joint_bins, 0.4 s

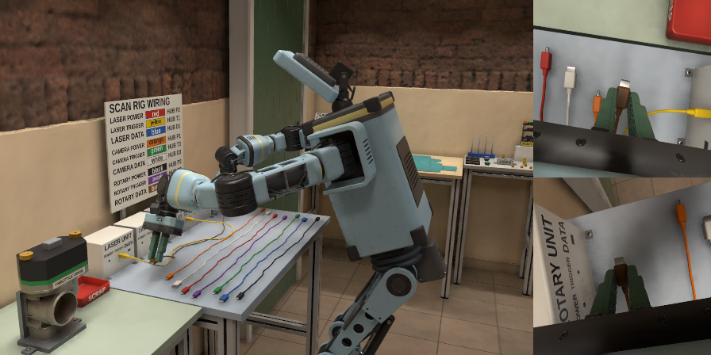R joints 105 22 -96 75 -112 99 -36, 582 -211 888, 5 -43 -90, -100 -1 -5, 16. L joints 94 59 -82 92 -122 95 -63, 521 469 888, 4 43 -90, 99 -11 0, 16. Torso joints 441. Base. Camera -267 1656 1454, 34 -91 -23, -93 -35 1

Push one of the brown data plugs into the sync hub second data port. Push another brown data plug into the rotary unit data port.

137 144 124 152 122 117 85 0 139 102 124 149 128 139 120 0 129 128 128 128
